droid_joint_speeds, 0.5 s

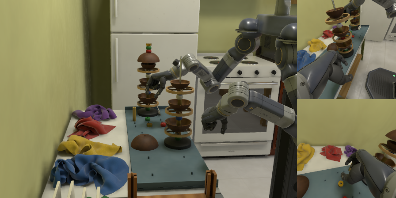R joints 39 40 -69 108 -3 -84 81, 563 -148 185, 41 23 -88, 79 -58 22, 16, tips 15 25 124, 15 69 125, 6 43 74, -10 40 66, -21 39 60. L joints 85 37 -71 108 81 -97 -22, 354 217 140, -29 -30 -91, -72 70 0, 19, tips 15 -23 125, 16 -71 125, 6 -43 74, -10 -40 66, -22 -39 60. Torso joints 622. Base. Camera 747 1347 601, -11 -95 -28, -99 11 1

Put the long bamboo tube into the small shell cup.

[-0.25, -0.04, 0.14, -0.32, -0.30, -0.26, 0.61, 0.82, 0.000, 0.000, 0.000, 0.000, 0.000, 0.000, 0.000, 0.000, 0.000, 0.000, 0.000, 0.000, 0.000, 0.000, 0.000, 0.00, 0.00, 0.00, 0.00, 0.00, 0.00, 0.00, 0.80, 0.000, 0.000, 0.000, 0.000, 0.000, 0.000, 0.000, 0.000, 0.000, 0.000, 0.000, 0.000, 0.000, 0.000, 0.000, 0.001, 0.000, 0.000, 0.000]
